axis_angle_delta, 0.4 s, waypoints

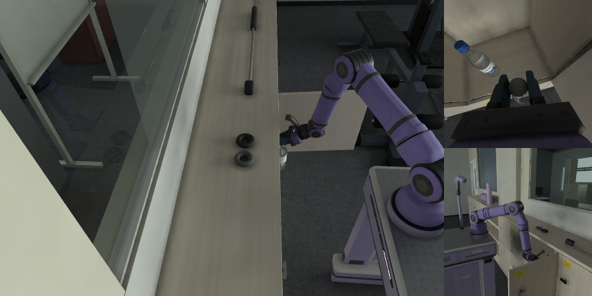R 674 -581 782, 81 -13 -57, -16 -99 0, 31. Camera 780 643 2023, 11 -68 -73, -99 -10 -6

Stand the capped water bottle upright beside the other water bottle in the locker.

position: 9.6 -1.9 -0.6; rotation: -0.34 -0.58 -0.74 0.6; gripper: 0.0
